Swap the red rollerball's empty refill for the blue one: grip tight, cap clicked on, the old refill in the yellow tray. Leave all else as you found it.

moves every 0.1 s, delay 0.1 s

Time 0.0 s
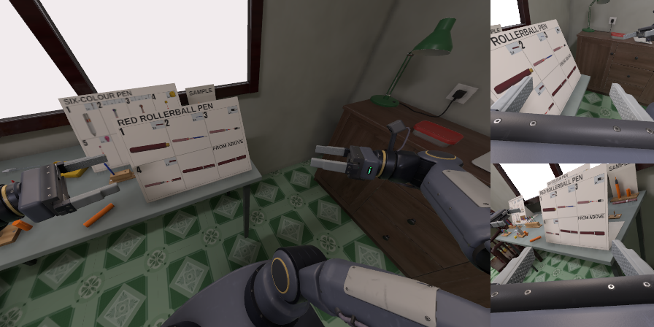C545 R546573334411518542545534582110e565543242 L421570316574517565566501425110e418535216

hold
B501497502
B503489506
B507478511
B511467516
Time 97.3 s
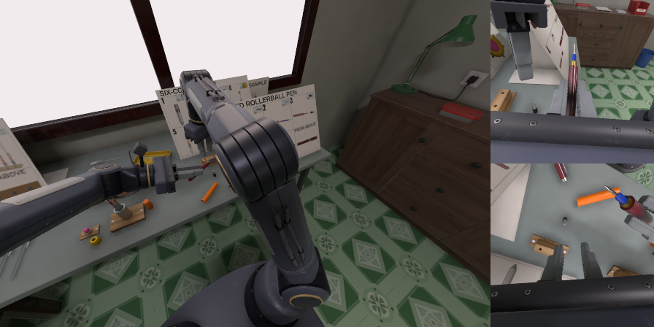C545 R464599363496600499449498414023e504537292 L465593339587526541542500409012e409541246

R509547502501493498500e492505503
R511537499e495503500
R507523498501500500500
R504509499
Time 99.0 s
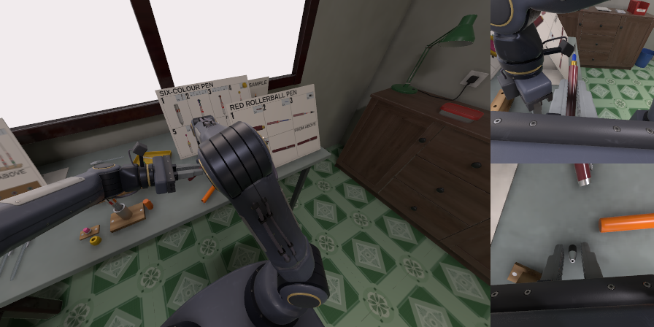C545 R467629364500600500458500409023e496542296 L465593339587526541542500409012e409541246

hold
R500499499500500500500
R501499499
hold
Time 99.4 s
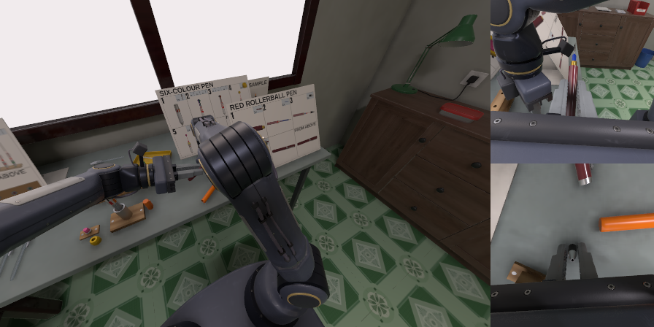C545 R467629364500600500458500409011e496542297 L465593339587526541542500409012e409541246

hold
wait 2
R500495499
R499488499500501501500
R494475498498504505500
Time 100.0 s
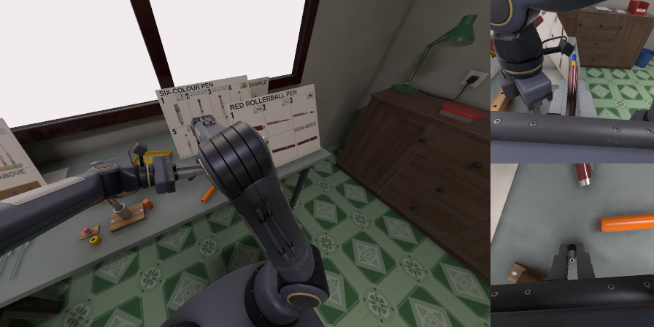C545 R467629364500600500458500409011e496542296 L465593339587526541542500409012e409541246

R488465496495507509500e510495500
R481457495493510512500
R475453493492511513500
R473452493491511513500
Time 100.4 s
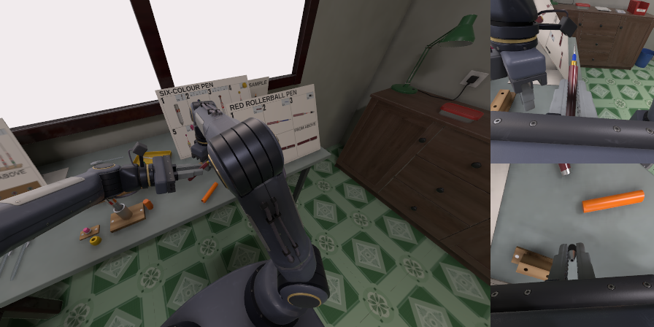C545 R462615362488599495450490414011e501539296 L465593339587526541542500409012e409541246

R473453493491511514500
R479452491489512515500e510498505
R489453489487513516500e515495504
R510462487485513516500
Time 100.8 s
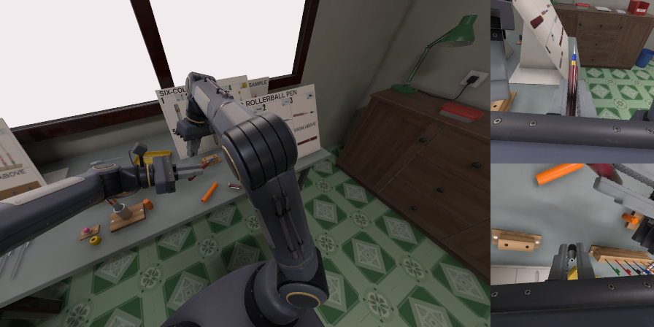C545 R451594359467593485441467427011e505538298 L465593339587526541542500409012e409541246

R531474485484512515500
R544484485485511514500
R548490486486509512500
R548493486487508511500
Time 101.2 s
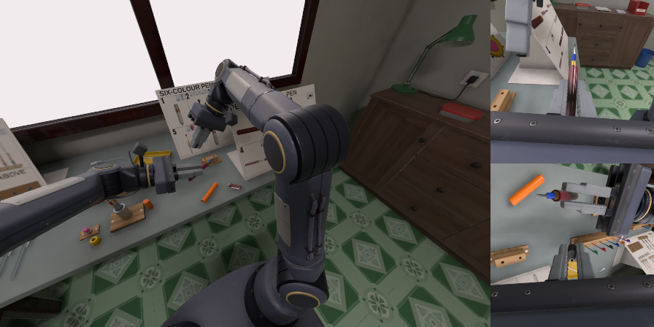C545 R461582354443578474440439449011e523533296 L465593339588526541542500409012e409541246

R545495486486508510500
R533498486487507509500
R518502487488505508500
R505504491493503504500
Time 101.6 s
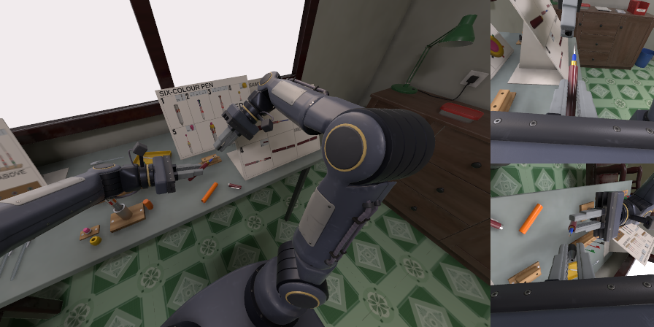C545 R479580348429562468446422469011e542532293 L465593339587526541542500409012e409541246

R497504495498501501500
R496503497
hold
hold
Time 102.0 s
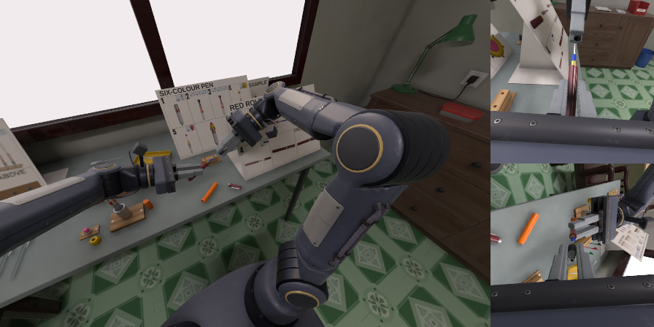C545 R480582346425557466448418476011e545533292 L465593339587526541542500409012e409541246

hold
R496500498509492506500
R493501498520484511500e493500502
R493503497529478515500
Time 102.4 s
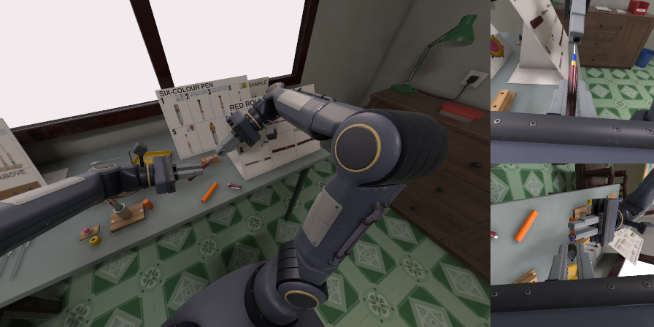C545 R478582346425556465455418465011e544533292 L465593339587526541542500409012e409541246

R494504496534474516500
R495504496536473517500
R495503496537473517500
R495503495538472517500
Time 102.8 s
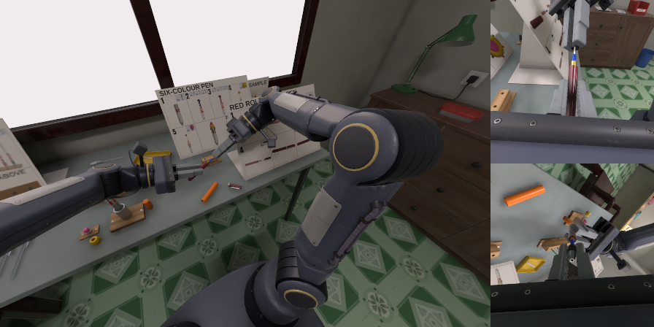C545 R476584345425555464495442419011e544533293 L465593339587526541542500409012e409541246

R495504495537472517500
R495504496537472517500
R495503496537472517500
R495503496534475516500e498499500
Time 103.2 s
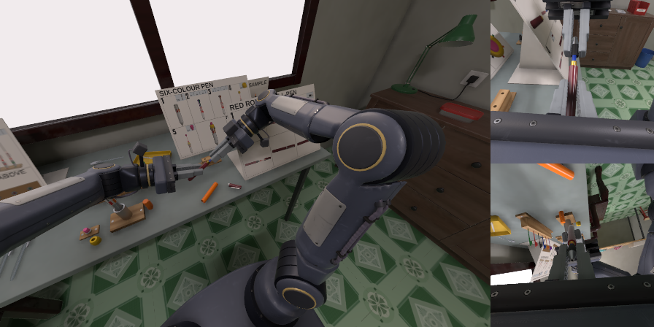C545 R474586343426556464541496409011e546533294 L465593339587526541542500409012e409541246

R496503496528479513500
R495504496516487507500
R494505496
R496503497501500500500
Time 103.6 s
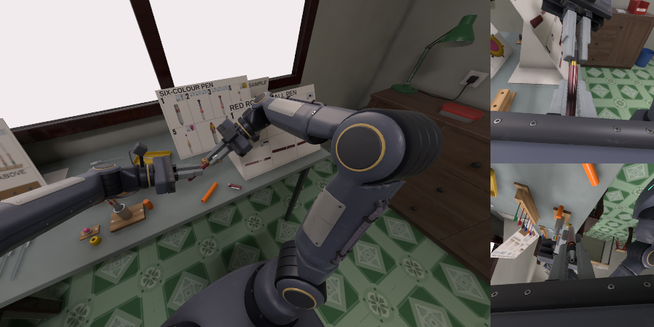C545 R471588342426557464560532427011e545533294 L465594339587527541542500409012e409541246

hold
R500500498
hold
R499501498497502498500
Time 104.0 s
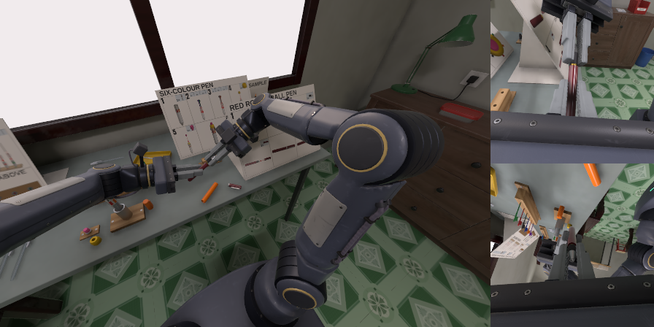C545 R471588342426557465560533427011e545533294 L465594339587527541542500409012e409541246

R499501499481514491500
R499500499464527484500
R499500499456532480500
R499500499454534479500
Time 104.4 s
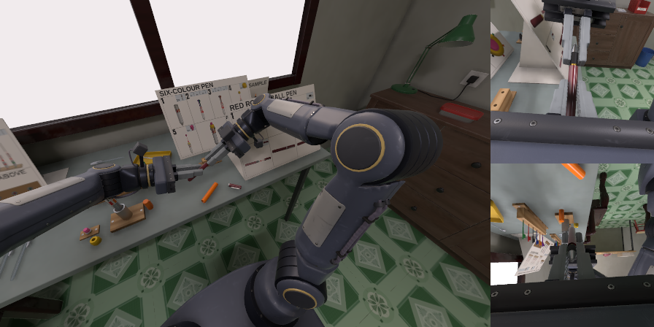C545 R471588342425556465540496409011e545533294 L465594339587527541542500409012e409541246

R499501499453535478500e491499498
R499500499454535479500
R499500499453535479500
R499500499454534479500
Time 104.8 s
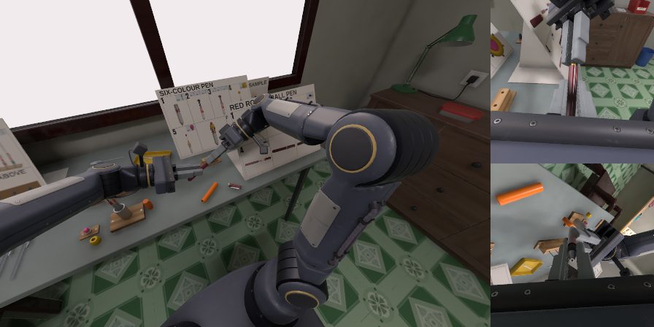C545 R470588342425556465484433428011e543532293 L465593339587527541542500409012e409541246

R499501499453535479500e491498498
R499501499453535479500
R499501499454535479500
R500501499455535479500e491499496
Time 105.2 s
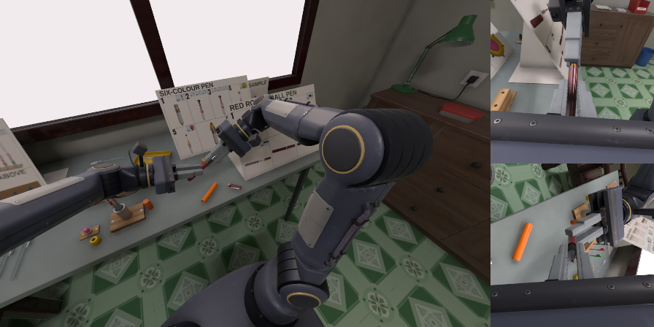C545 R471588342425556465440420502011e540532292 L465593339587527541542500409012e409541246

R500501498455535479500
R499501498455535479500
R500500499454536479500e485499496
R500501499455535479500
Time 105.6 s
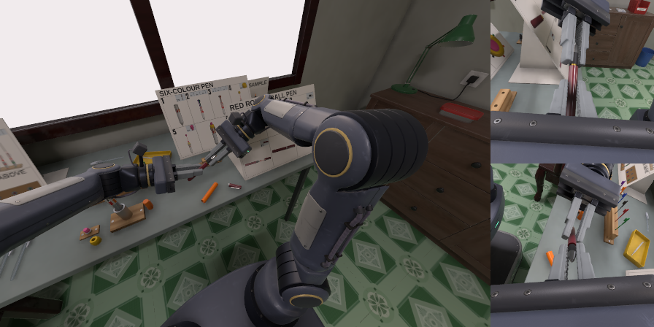C545 R471589342425557466442467575011e536531290 L465593339587527541542500409012e409541246

R499501498455535479500 L501499499
R500500498454536478500e478500495
R500500498454535478500
R499500499454535478500
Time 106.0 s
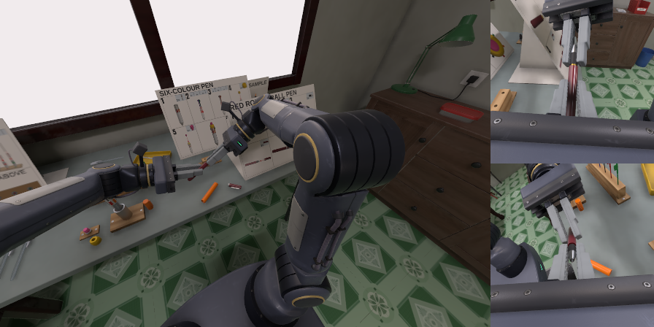C545 R471589342425557466488539591011e529531288 L465593339587527541542500409012e409541246

R500500499455535479500e473503496
R500500498457533479515
R500500498474520487508
R500501499491508495500
